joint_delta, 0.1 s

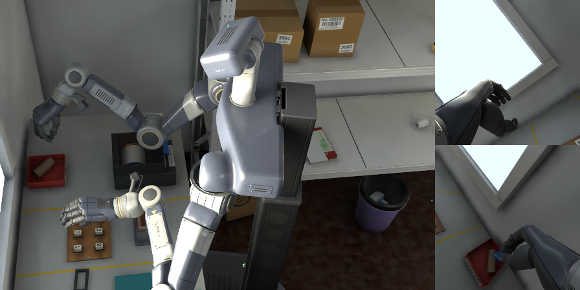R joints -7 52 14 72 15 -92 -39, 634 -129 183, 5 3 -100, 78 62 6, 0, tips 15 41 124, 23 53 125, 6 52 125, -10 43 56, -22 42 51. L joints 67 56 -117 131 -29 -84 84, 468 197 202, 63 13 -76, -75 -16 -64, 40, tips 15 -19 124, 21 -74 125, 4 -74 125, -12 -75 122, -27 -77 109. Torso joints 588. Base. Camera 80 1133 1549, 0 -69 -72, -99 -8 7

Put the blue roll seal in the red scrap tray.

R504500499490507501485500t501508497i500495498m500496498r500500500l500500500 L500500501499501500500501t500501500i500500500m500500500l500500500
